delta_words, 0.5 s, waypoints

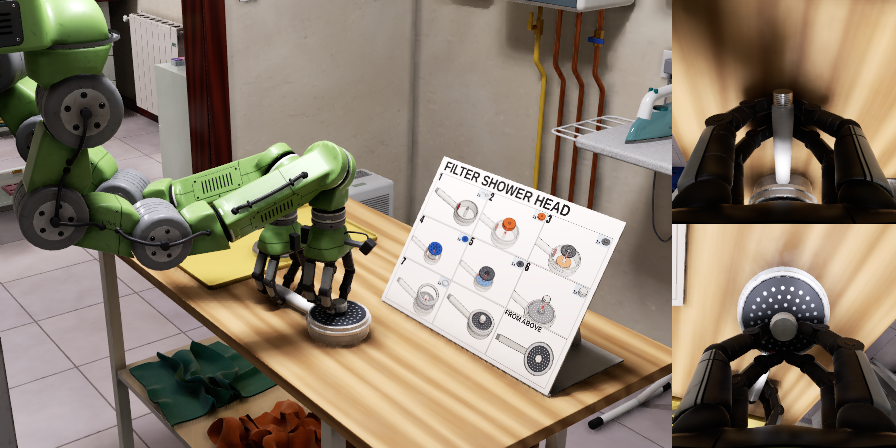R -15 747 1468, -1 100 0, -47 0 -88, 24, tips 18 -20 147, 18 20 147, -18 7 142, -18 -8 143. L -103 789 1585, 0 100 0, 78 0 63, 17, tips 18 15 146, 18 -18 146, -18 -18 146, -18 16 146. Base. Camera 806, 0 38 93, 100 0 0

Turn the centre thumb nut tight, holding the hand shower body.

R right 18 away 9 cw 66 close 15t500511496i500484495m500499499r500501499 L right 0 tipaway 0 close 15t500471482i501540475m501538479r501468484 B500500500
